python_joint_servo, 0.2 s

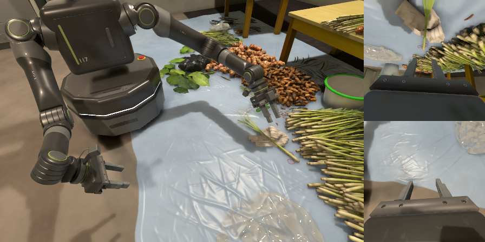R joints 47 0 61 44 -100 102, 612 -17 179, -10 62 -78, 99 16 0, 60. L joints 5 56 74 56 -41 0, 546 635 137, 69 15 -71, -21 98 1, 39. Torso joints 12. Camera 989 112 708, -71 18 -68, 33 94 -9
right.servo_j([0.812, -0.003, 1.063, 0.768, -1.751, 1.772])
right.gripper.move(0.060)
left.servo_j([0.084, 0.983, 1.291, 0.973, -0.712, 0.005])
left.gripper.move(0.039)
torso.move(0.012)

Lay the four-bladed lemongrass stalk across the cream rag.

right.servo_j([0.812, -0.003, 1.063, 0.767, -1.752, 1.772])
left.servo_j([0.055, 1.019, 1.334, 1.000, -0.712, 0.034])
left.gripper.move(0.072)
